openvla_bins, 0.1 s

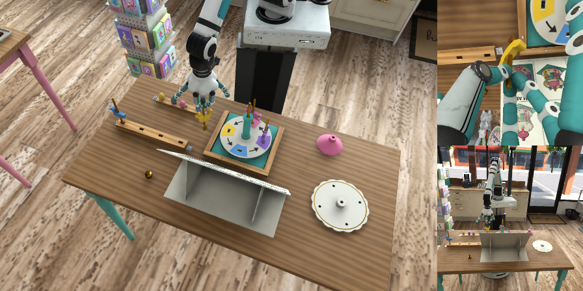R -54 -149 1098, -2 55 84, 15 83 -54, 3, tips 0 -9 146, 91 -29 145, 5 7 147, -6 8 147, -100 -33 140. Base. Camera 1061, -1 -55 -83

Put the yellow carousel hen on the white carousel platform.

143 125 130 128 109 99 0 128 128 128 128 128 128 128 128 128 128 128 128 128 128 128 128 128 128
